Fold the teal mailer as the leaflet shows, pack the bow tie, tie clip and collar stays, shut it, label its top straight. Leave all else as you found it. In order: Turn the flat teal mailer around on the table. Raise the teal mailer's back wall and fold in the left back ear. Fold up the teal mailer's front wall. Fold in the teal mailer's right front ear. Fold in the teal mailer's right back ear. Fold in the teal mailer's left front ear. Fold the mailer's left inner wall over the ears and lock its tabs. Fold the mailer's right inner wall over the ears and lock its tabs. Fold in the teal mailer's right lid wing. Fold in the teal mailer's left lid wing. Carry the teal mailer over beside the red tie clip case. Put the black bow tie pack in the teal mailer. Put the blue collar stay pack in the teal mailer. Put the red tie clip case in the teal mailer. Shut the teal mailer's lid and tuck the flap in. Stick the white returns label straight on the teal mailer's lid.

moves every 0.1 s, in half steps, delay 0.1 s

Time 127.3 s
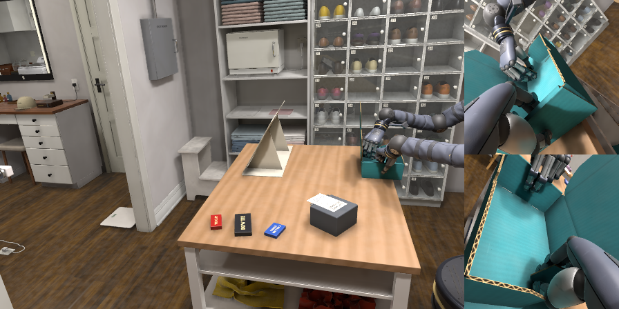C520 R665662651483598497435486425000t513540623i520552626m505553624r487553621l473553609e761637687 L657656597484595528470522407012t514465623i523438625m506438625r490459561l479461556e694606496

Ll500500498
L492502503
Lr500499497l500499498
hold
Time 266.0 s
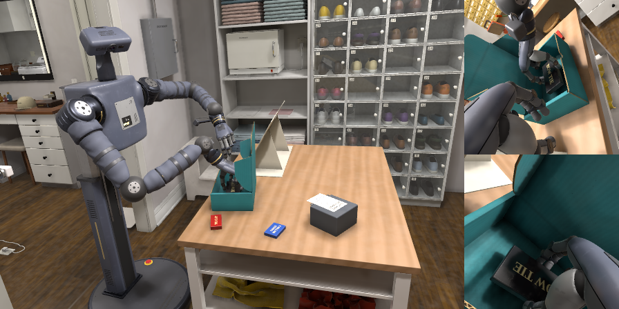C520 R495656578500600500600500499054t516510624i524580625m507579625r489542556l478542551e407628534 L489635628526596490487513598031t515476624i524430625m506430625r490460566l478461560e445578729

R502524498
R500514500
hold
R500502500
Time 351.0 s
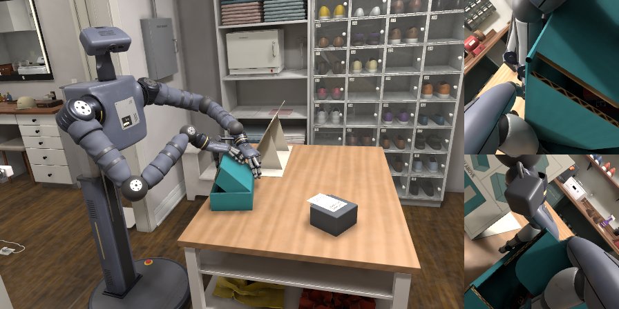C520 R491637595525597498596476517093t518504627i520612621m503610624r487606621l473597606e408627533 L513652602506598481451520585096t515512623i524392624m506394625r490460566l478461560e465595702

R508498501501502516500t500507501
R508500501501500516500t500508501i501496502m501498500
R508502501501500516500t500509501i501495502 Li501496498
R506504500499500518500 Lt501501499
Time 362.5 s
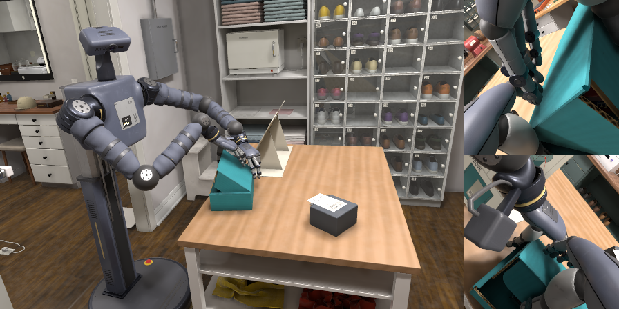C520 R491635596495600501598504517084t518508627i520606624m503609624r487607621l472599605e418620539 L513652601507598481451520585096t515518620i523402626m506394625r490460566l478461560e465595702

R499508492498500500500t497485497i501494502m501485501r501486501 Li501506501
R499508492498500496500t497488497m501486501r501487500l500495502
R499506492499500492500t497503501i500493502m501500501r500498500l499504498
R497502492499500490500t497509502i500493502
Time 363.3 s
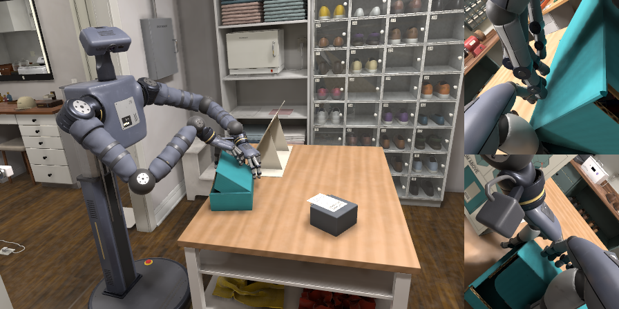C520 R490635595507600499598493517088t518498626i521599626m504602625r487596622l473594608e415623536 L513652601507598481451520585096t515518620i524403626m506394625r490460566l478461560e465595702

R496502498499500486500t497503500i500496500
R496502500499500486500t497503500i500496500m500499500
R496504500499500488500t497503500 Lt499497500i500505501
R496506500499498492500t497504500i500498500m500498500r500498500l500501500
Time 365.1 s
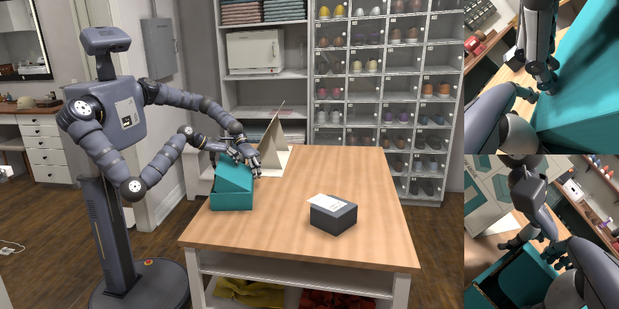C520 R488637595527596497595473518076t517503625i521594625m504594625r488589622l473591608e407628532 L513652601507598481451520585096t515519618i523402626m506394625r490460566l478461560e464595702

R496512500501500492500i500493501m500498500l500498501
R496514500500500494500
R498514500500500496500r500499500
R500514500498500498500
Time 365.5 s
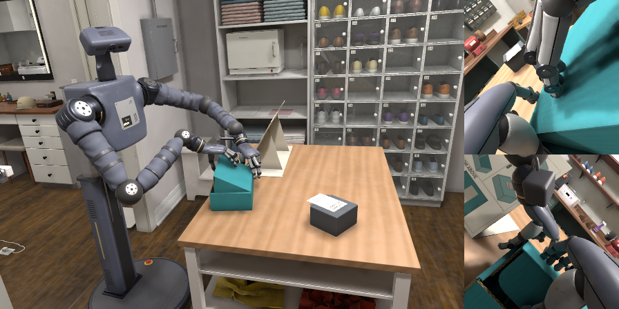C520 R488639595533594497593468517075t517503625i520594625m504592625r488588622l473589609e403630531 L513652601507598481451520585096t515518618i523402626m506394625r490460566l478461560e464595702

R500514500
R502514498500500500500
R502512498t500506500 Li501504501
hold
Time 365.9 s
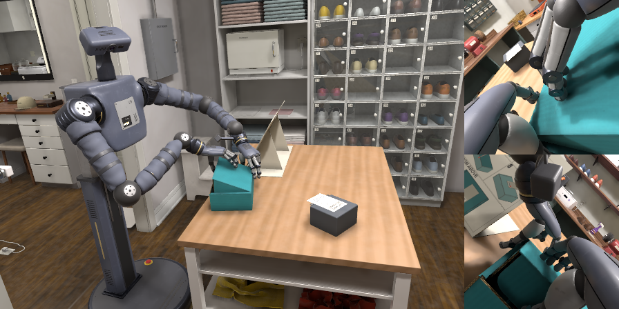C520 R488641595535594497592466517074t517504625i520592625m504592625r488587622l473589609e402631531 L513652601507598481451520585096t515518618i523402626m506394625r490460566l478461560e464595702

hold
R502506498499500508500
R502504498499500512500
R500504498499500516500 Li500504501
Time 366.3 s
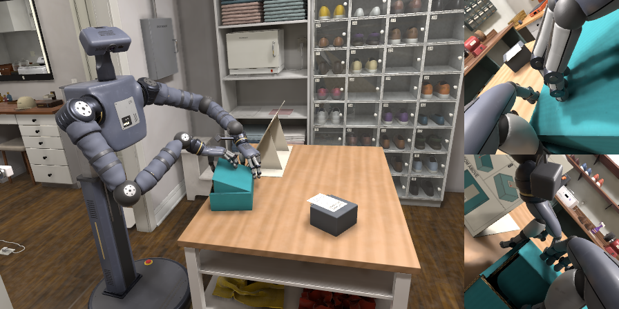C520 R487641595533594498593468518073t517504625i520592625m504592625r488587622l473589609e402631531 L513652601507598481451520585096t515518618i523401626m506394625r490460566l478461560e464595702

R498502500501500518500
R496504500501500518500
R492506499500500520500m500499500
R490508499500500522500
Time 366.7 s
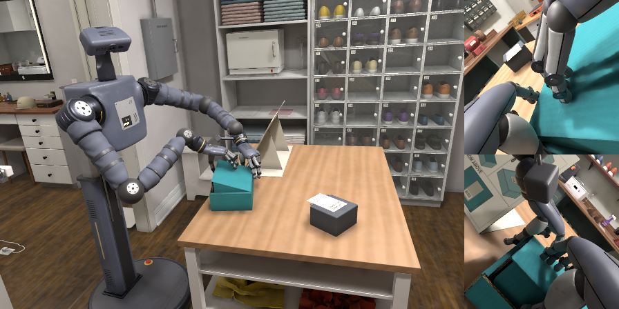C520 R486641595523597498596477517074t518504625i520593625m504593625r488587622l473589609e405630532 L513652601507598481451520585096t515518618i523401626m506394625r490460566l478461560e464595702

R490508501502500526500t498507500i501492500m500496500r500499500l500499500 Li500504500
R492510501502500528500t498508500
R494510500502498526500t498508500i500491500m500494500r500498500 Li500504501
R498512500500498526500t499509500i500491500m500494500r500497500l499500499 Li500505501
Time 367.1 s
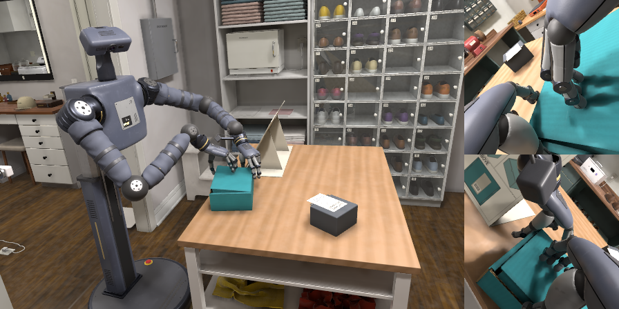C520 R484642595507600500598493517068t516509625i521590625m504593625r488587622l473585610e408628535 L513652601507598481451520585096t515518619i523402626m506394625r490460566l478461560e464595702

R500514500500500526500t499507500r500497500l499501499 Li500505502
R502512498502500524500t499492500i500504500m500498500r500504500l499506498 Li500506502
R500512498502500522500l500506498
R498512498501500516500 Li500504500
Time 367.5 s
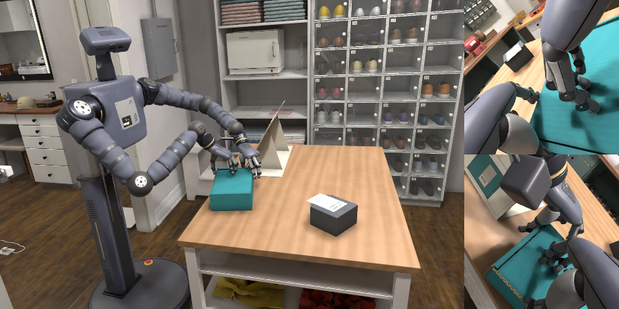C520 R484643595491600501598509518062t515511625i521585625m504590624r488586622l473584611e412626537 L513651601507598481451520585096t515518619i523401626m506394625r490460566l478461560e464595702

R498514498499500510500m501498502r500502500l499506498 Lt499497501
R502500500500500500500l499506498 L502502500500500500500i501503500
Ri501503500m501497502 L502500498i501504501
Ri500501500l499505498
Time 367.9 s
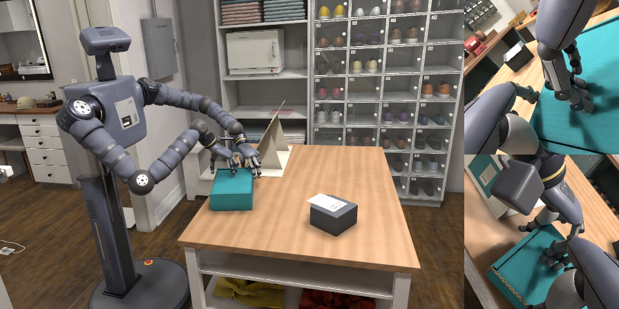C520 R484643595489599501598511518069t515505625i521589625m504589625r488590622l474587610e414625538 L513652601507598481451520585096t515518618i523402626m506394625r490460566l478461560e464595702

hold
Lt500497502i500504501
R498504500i500499500
R496510500501500508500 Li500504501
R494520500501500516500
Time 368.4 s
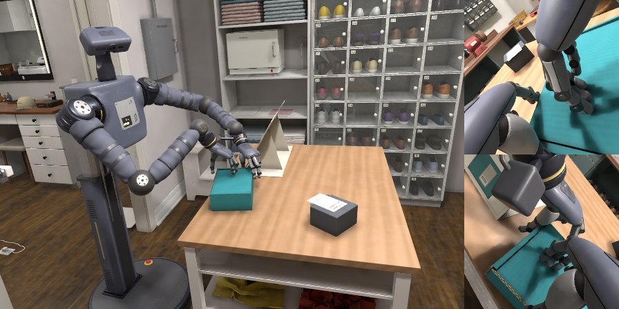C520 R484643595489599502598511518070t515505625i521590625m504589625r488590622l473588610e414625538 L513651601507598481451520584096t515518619i523403626m506394625r490460566l478461560e464595702

R494524500499500516500m500499501
Li500503501
Li500502501
Li500502500
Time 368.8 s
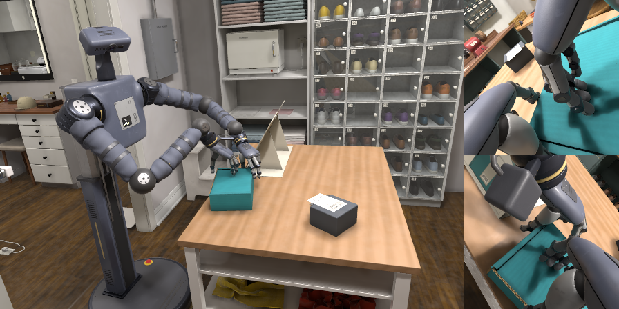C520 R484643595485599502597515517070t515505625i521589625m504590624r488590622l473588610e415624539 L513651601507598481451520584096t515518619i523402627m506394625r490460566l478461560e464595702

Ri500498500m500497502r500498500l499502500 Lt500495502m500502500
R494516498t500508499i500490500m500489501r500490500l499493500 L504500504t500493504i500498499m500510500
R494506498t500510499i500488500m500487501r500488500l499491500e507490492 L507498509i501496499m500512500
R494490496t500510500i500488500r500488500l500490499e515478481 L511490513m500512500
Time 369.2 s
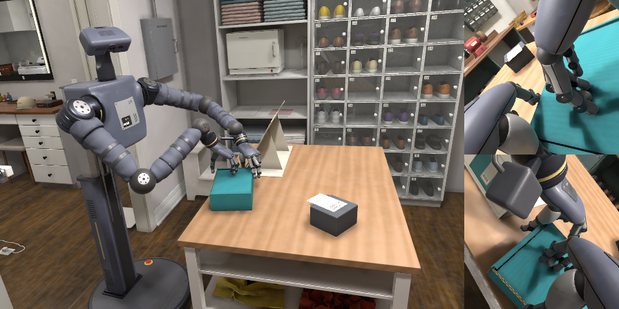C520 R484643595484599502597515518062t515508624i521583625m504587624r488584622l473584610e415624539 L513651602507598480451521584096t515515621i523401626m506400625r490460566l478461560e464595702

R497472492t500511500i500488500m500489501r500488500l500491499e522468472 L511478513t500498501m500512500
R496466468502488500500t500510500i500495500m500495500r500495500l500496500e514466445 L507462509i500497499m500512500
R491476435502474496500t500508500i500495500m500495500r500495500l500495500e488476423 L504446506m500512500
R489486411502466494500t500503500m500495500 L504440496m500512500
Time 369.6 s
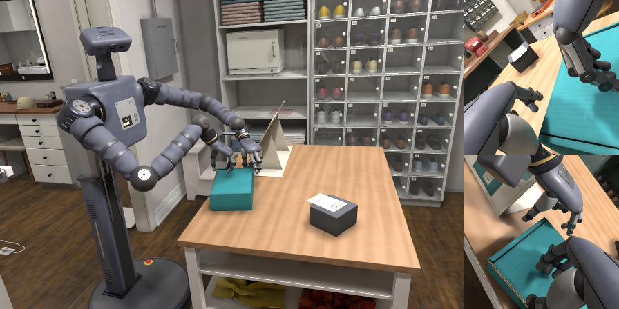C520 R483638590482598501596517524037t515521624i521572625m504574625r488572622l473574609e418618532 L516645604507598481451520585090t515510624i524397625m506415625r490460566l478461560e465592704

R487490403502464494500t500499500i500499500m500499500l500498500e457498427 L507440486m500512500
R487492403502464494500t501506499i500496500m500498500e455498432 L514448473m500512500
R487490405500464494500t500501500i500499500e455490434 L521454461t500488502i500504501m500501499
R489490405500464494500t501506499i500497499m500497499 L519468463t500496501i501500500m500498500
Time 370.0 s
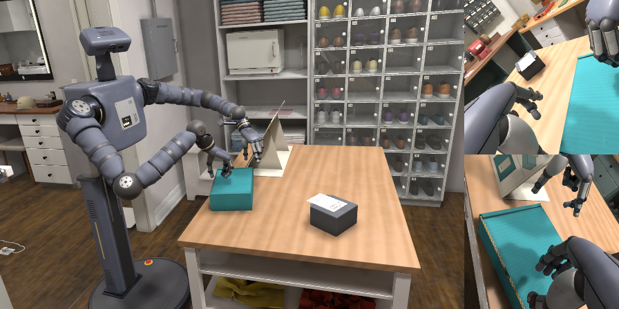C520 R480636570487599498587512548030t515525624i521569625m504571625r488570622l472572609e409617515 L518633600507598481451520585083t515510623i523397625m506429625r490460566l478461560e467588703

R489492405502464494500t500499501i500501500m500499500 L512480475t500489501i500507500m500503500
R487492405502464494500 L505490488t500490500i500507499m500504501
R487490405500464494500 Li500508499m500505500
R487490405500464494500t500499500 Lt500491499i500509499m500502500
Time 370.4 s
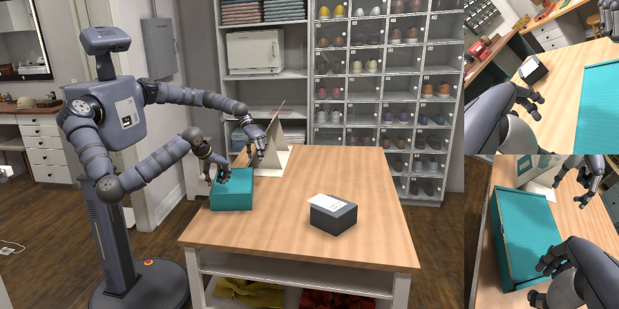C520 R478634549493600496571508570029t515525625i521569625m504569625r488570622l472572609e400612502 L520629595507598481451520585063t515497625i523407626m506431625r490460566l478461560e470587697

R487490405501464492500 Lt500491500i500511500
R489492411500468494500 Lt500490500i500512500m500501500
R490492419500470494500 Lt500489500i500512500
R493494439500476496500 L500500500t500490500i500512500
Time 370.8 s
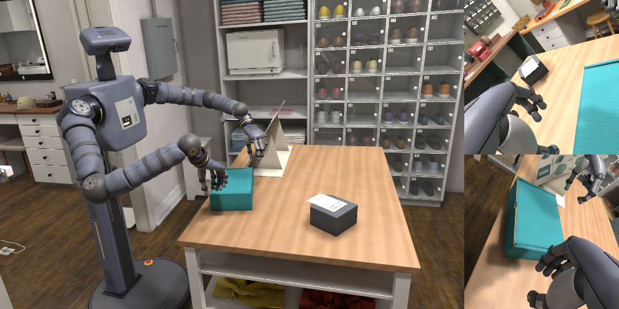C520 R475632529499600496551504586030t515525625i521569625m504569625r488570622l472572609e394607494 L520629595507598481451520585046t515486625i524419625m506432625r490460566l478461560e470587697

R495496462500484498500 Lt500489500i500512500
R497498482 Lt501490498i500505499m500506498r500500499l501500499
Lt500499500i500501500m500501500l501500500
Lt500497499i500502500m500501500r499500500
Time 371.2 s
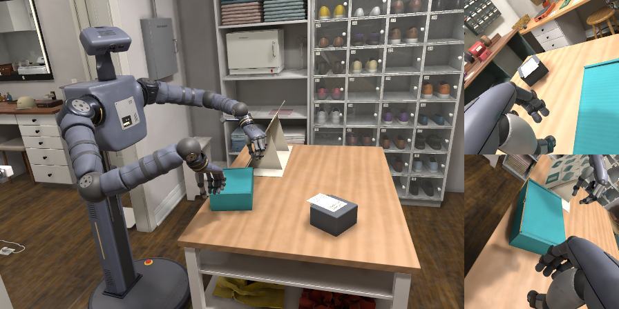C520 R475631521501600497543502590030t515524624i521569625m504569625r488570622l472572609e392605492 L520629596507598481451520585026t515473624i524431625m506435624r490460566l479461559e470587697

Lt501489498i499507499m500503499r500500498l500499498
Lt500499500i500503500m500498500r500500501l500500501
Ll500500501 B504500493
Lm500496501 B514500477
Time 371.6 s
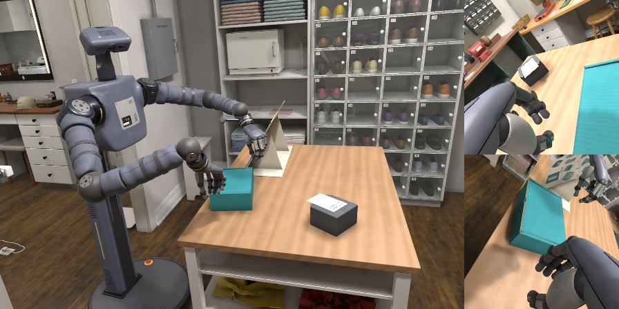C520 R474631521501600496543503590030t515524624i521569625m504569625r488570622l472572609e392605492 L520629595507598481451520585019t516469623i523435625m506435624r490460565l479461559e470587697

R500502496 L502502496 B525499459
Li500499500 B531499447
B532498447
B526499457
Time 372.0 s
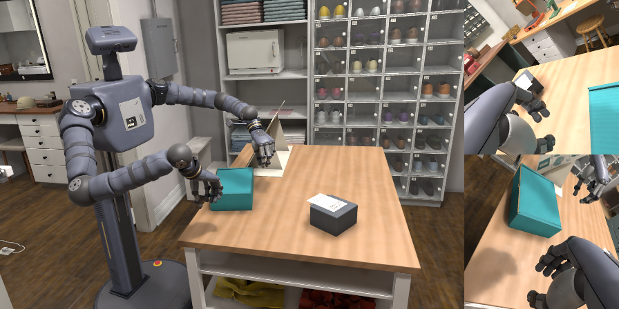C520 R472631503500600496554503584030t515524624i521569625m504569625r488570622l472572609e387605486 L527629571504598480462520590026t515473624i524433625m506433625r490460566l479461560e487587682

B516500474
hold
R497494510 L495494512
hold
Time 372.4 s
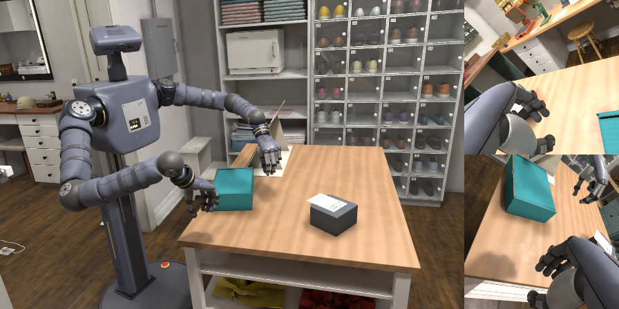C520 R469631494500600497559503580030t515524624i521569625m504569625r488570622l472572609e383605481 L529629558503598480468520593026t515473624i523433625m506433625r490460566l479461560e500587667

R502500500
hold
hold
hold
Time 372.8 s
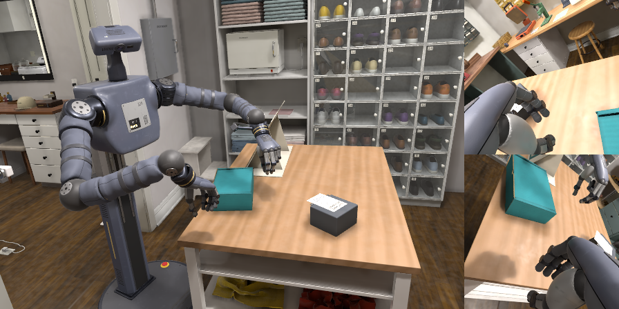C520 R470631494500600496559503580030t515524624i521569625m504569625r488570622l472572609e383605481 L529629558503598480468520593026t515473624i523433625m506433625r490460566l479461560e499587668

hold
L500500500
L501504492498502500500
L499508482492502501500e500504494
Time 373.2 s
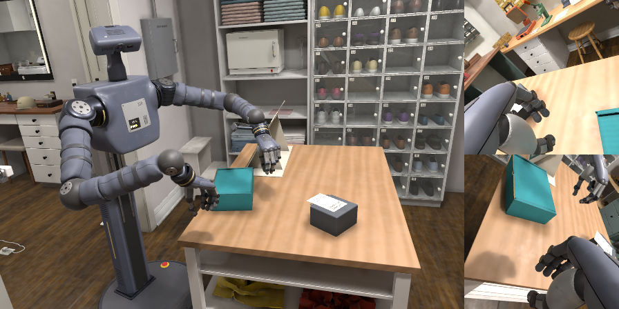C520 R470631495500600496559503580030t515524624i521569625m504569625r488570622l472572609e383605481 L529629558503598480468520593026t515473624i523433625m506433625r490460566l479461560e499587668

L498510472486504503500e503502488
L501514464482504505500e503504482
L506516454476502504500e504506476
L514518451470498502500e504506474
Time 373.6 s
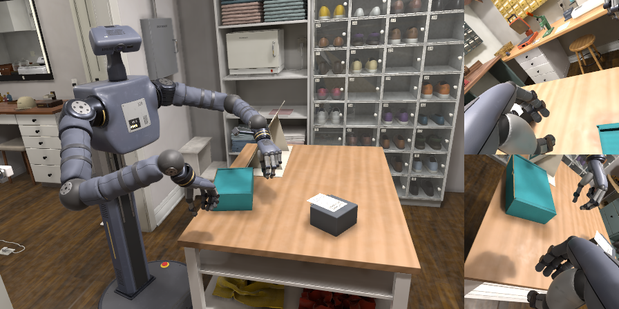C520 R470631495500600496559503580030t515524624i521569625m504569625r488570622l472572609e383605481 L528632551500595469470530591026t515473624i523433625m506433625r490460566l479461560e500587665

L524518450468494498500e504504472
L536518455468490494500e504504468
L547516463469486490500e505506464
L560514475469480486500e502506468
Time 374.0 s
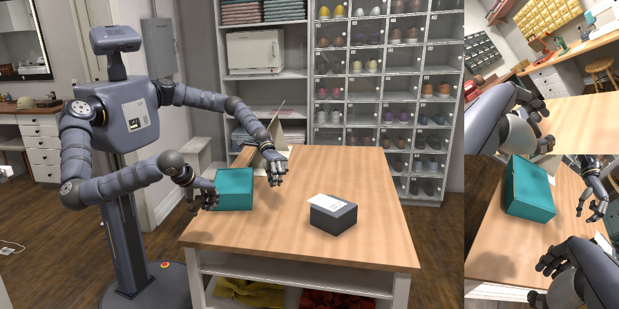C520 R470631495500600496559503580030t515524624i521569625m504569625r488570622l472572609e383605481 L535635540504585448466551580026t515473624i523433625m506433625r490460566l479461560e501588659

L567512485471474484500e500506470
L569508495475472480500e500504470
L572506505480470478500e500502470
L565502513484472479500e500502474
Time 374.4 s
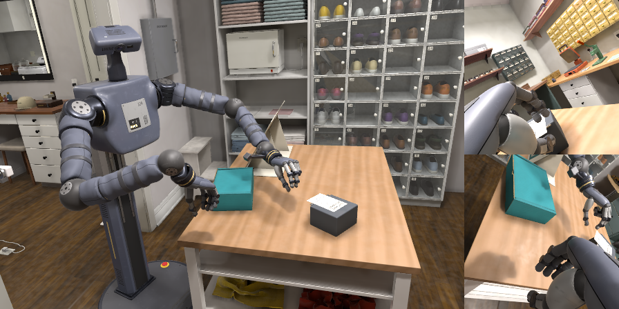C520 R470631495500600496559503580030t515524624i521569625m504569625r488570622l472572609e383605481 L550637537526571435461569561026t515473624i523433625m506433625r490460566l479461560e501590652

L553498514489476481500e500502480
L541498515493480483500e499502484
L527498512495486488500e499504490
L515498507e500502494
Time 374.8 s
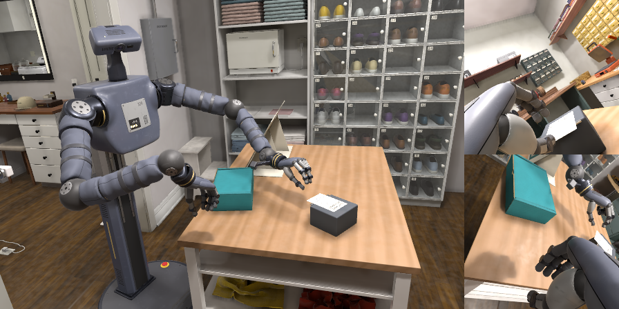C520 R470631495500600496559503580030t515524624i521569625m504569625r488570622l472572609e383605481 L561637540545561435462579548026t515473624i523433625m506433625r490460566l479461560e501590647

Le500500498
hold
hold
L498508500
L500520498
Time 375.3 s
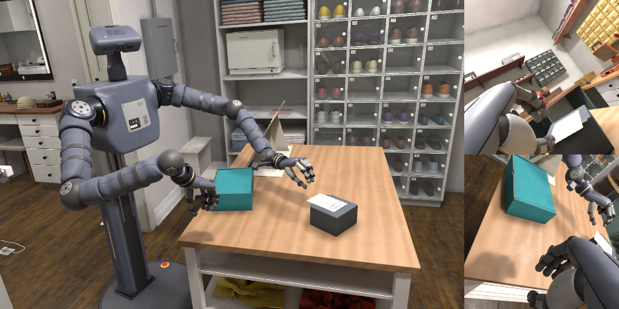C520 R470631495500600496559503580030t515524624i521569625m504569625r488570622l472572609e383605481 L563636540547560436462580547026t515473624i523433625m506433625r490460566l479461560e501590646

L502534496
L502544494
L505536492
L505524492
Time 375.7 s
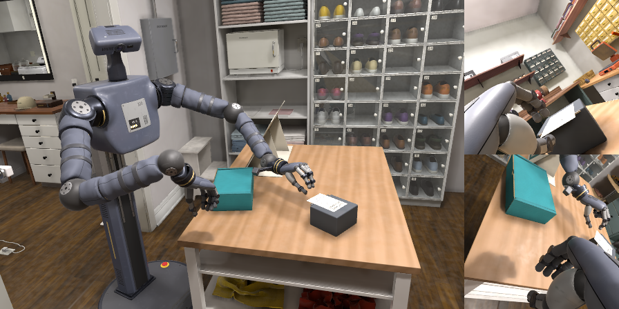C520 R470631495500600496559503580030t515524624i521569625m504569625r488570622l472572609e383605481 L563643540547560436462580547026t515473624i523433625m506433625r490460566l479461560e499594643

L502508494
hold
L500500500
hold
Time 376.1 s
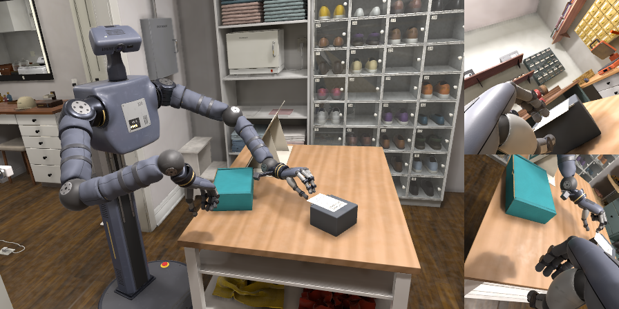C520 R470631495500600496559503580030t515524624i521569625m504569625r488570622l472572609e383605481 L564646538547560436462580547026t515473624i523433625m506433625r490460566l479461560e498596640

hold
L502500496
L507500490
L511498485500498500500
L513498481
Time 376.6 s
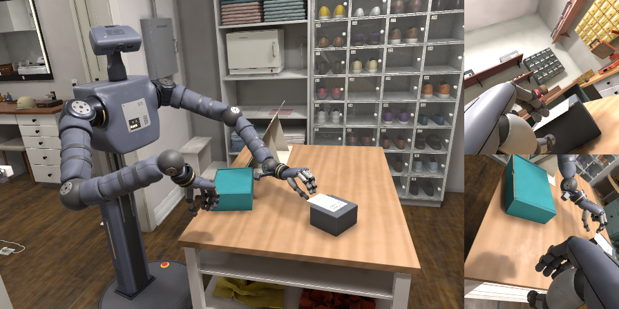C520 R470631495500600496559503580030t515524624i521569625m504569625r488570622l472572609e383605481 L564646537547560436462580547026t515473624i523433625m506433625r490460566l479461560e498596638

L514500479
L513500481
L511498483
L507498488
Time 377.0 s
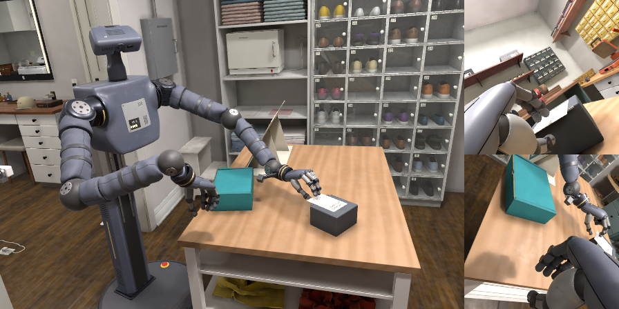C520 R470631495500600496559503580030t515524624i521569625m504569625r488570622l472572609e383605481 L567646533547560436462580547026t515473624i523433625m506433625r490460566l479461560e497597631

L504498494
hold
hold
hold
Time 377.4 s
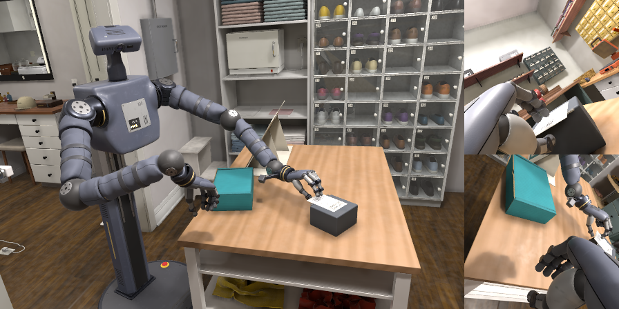C520 R470631495500600496559503580030t515524624i521569625m504569625r488570622l472572609e383605481 L568646531547560436462580547026t515473624i523433625m506433625r490460566l479461560e496597628

Lt500496500i500504500m500504500
hold
Lt500496500i500505500m500504500
Lt500496500i500505500m500505500
Li500505500
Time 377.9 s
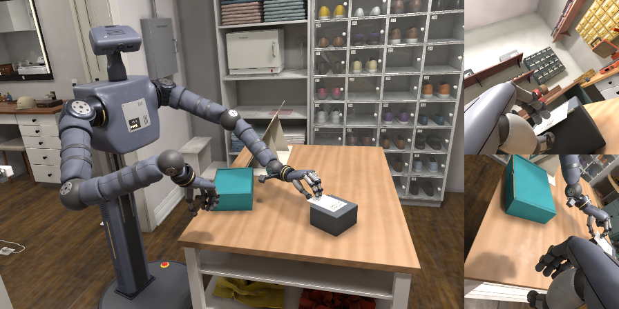C520 R470631495500600496559503580030t515524624i521569625m504569625r488570622l472572609e383605481 L568646531547560436462580547018t515470624i523437625m506437625r490460566l479461560e496597628

Lt500497500i500505500m500505500
Lt500496500i500505500m500505500
Li500505500m500505500
Lt500496500i500505500m500505500
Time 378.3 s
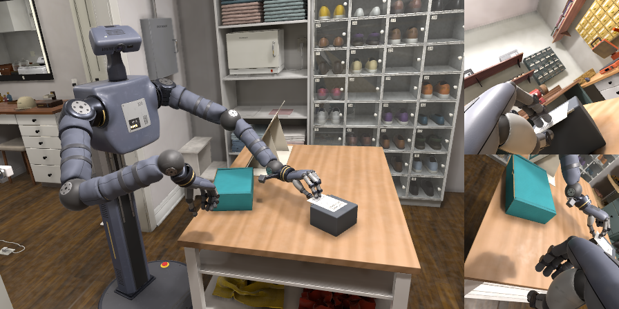C520 R470631495500600496559503580030t515524624i521569625m504569625r488570622l472572609e383605481 L568646531547560436462580547008t515465624i524443626m506443625r490460566l479461560e496597628

Lt500496500i500505500m500505500
Lt500495500i500501500m500500499
Lt500498499i500502499m500502499
Lt500493498i499504498m500504498r500500499l500500499
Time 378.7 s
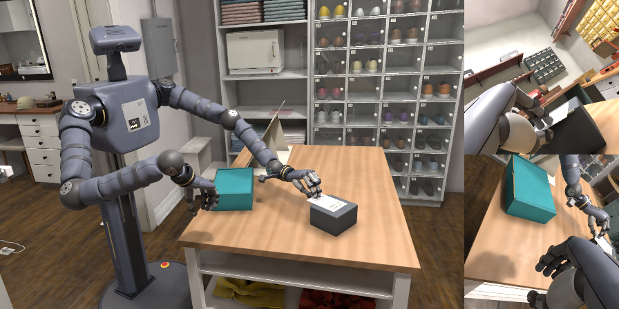C520 R469631495500600496559503580030t515524624i521569625m504569625r488570622l472572609e383605481 L568646532548560436462580547004t515464625i524446626m506445625r490460566l479461560e496597629

Lt500492497i498507498m500505498r500500497l500500497
Li499505498l501500497
L500502500500500500500t500493498r500500497
L500504500t501493498i499505498m499505498r500500497l501499498
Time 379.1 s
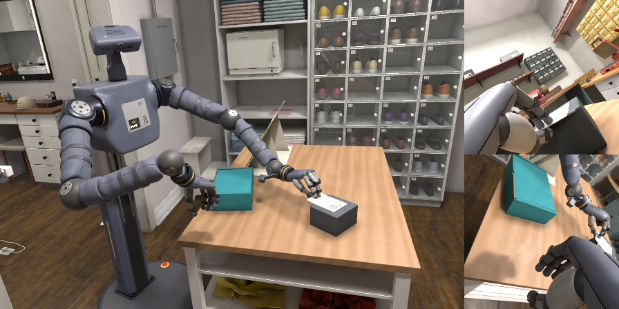C520 R469631495500600496559503580030t515524624i521569625m504569625r488570622l472572609e383605481 L568645531548560436462580547002t515462624i524447626m507445625r490460564l479461557e496597629

Lt501492498l500500498
Lt501491497i498506498m499506497r500499497l500500498
Lt501490496l500500498
Lt501490496i498507497m499507497r500499498l500499498
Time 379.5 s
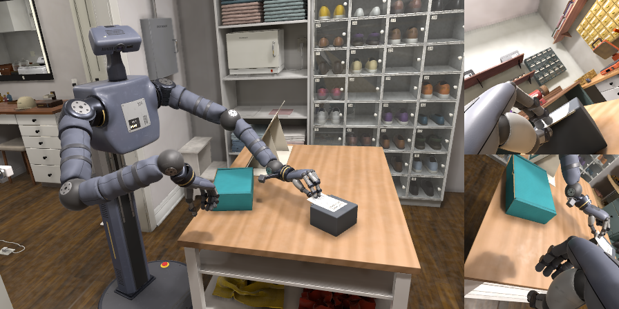C520 R469631495500600496559503580030t515524624i521569625m504569625r488570622l472572609e383605481 L568645531548560436462580546000t515461624i524447626m506446625r490460560l479461555e496597628

Lt501489496i498508497m499508496r500499498l500499498
Lr500499498l500499498
L500502500r500499498
L502496500r500499498l500499498
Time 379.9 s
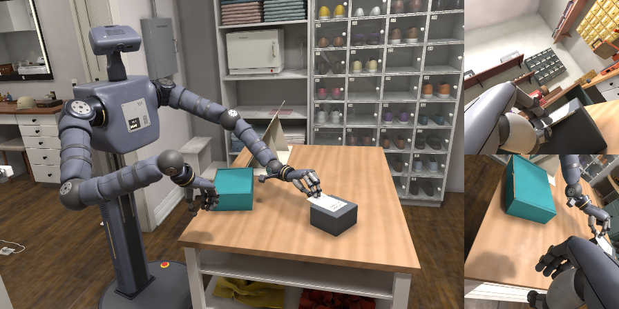C520 R469631495500600496559503580030t515524624i521569625m504569625r488570622l472572609e383605481 L568645531548560436462580546000t515461623i523447625m506446625r490458558l478459553e496597628

L502488498e508486503
L502480496
L502474496
L502472498
